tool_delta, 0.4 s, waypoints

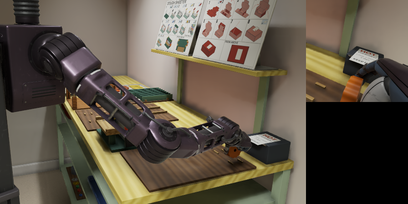R 300 424 961, -4 85 52, 89 -21 41, 51, tips 13 8 104, 20 71 105, 6 71 105, -8 34 51, -18 33 46. Base. Camera 486, 1 26 97, 100 -3 0

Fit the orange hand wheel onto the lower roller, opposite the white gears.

R569461519502500496485t502524496i499487499m500488498r500500498l500501497 B500500500
